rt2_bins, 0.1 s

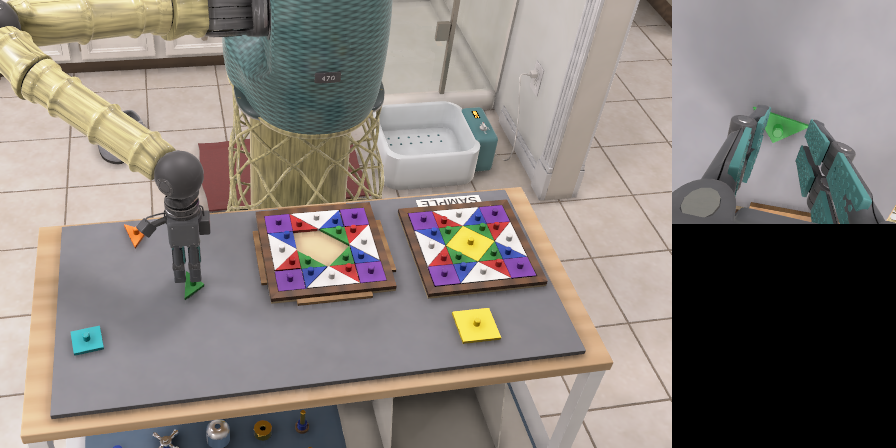R 623 -349 911, 0 0 -100, -100 6 0, 40. Base. Camera 1800 -342 2124, -71 17 -68, 18 98 6

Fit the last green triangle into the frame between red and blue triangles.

0 128 128 128 128 128 128 164 128 128 128
